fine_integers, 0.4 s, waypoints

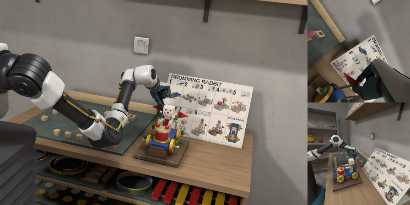R 590 -504 183, 16 -37 -91, 98 -4 19, 0, tips 17 38 125, 16 54 126, 6 45 63, -10 43 56, -22 42 51. Base. Camera -881 -676 690, 94 13 -32, 17 -98 9
59037,-50445,18323,20100,18593,-1904,0,1652,3828,12459,1609,5446,12639,635,4518,6303,-993,4300,5566,-2179,4190,5100,0,0,0

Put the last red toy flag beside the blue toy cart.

58492,-49872,17809,19602,17825,-1947,0,1787,4750,12158,1810,4360,12243,635,4441,6258,-1014,4243,5601,-2117,4105,5174,0,7,-5
